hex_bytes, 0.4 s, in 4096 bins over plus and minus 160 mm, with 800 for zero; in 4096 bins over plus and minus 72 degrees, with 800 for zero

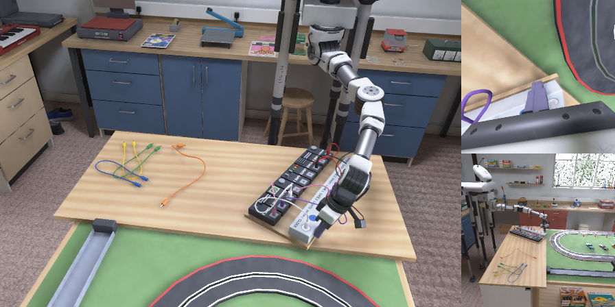R 294 853 771, -28 96 0, -62 -18 -76, 0. Base. Camera 890, 1 58 81, 100 -2 0

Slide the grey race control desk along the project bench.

65B86387383D7DF86EFFF801802803
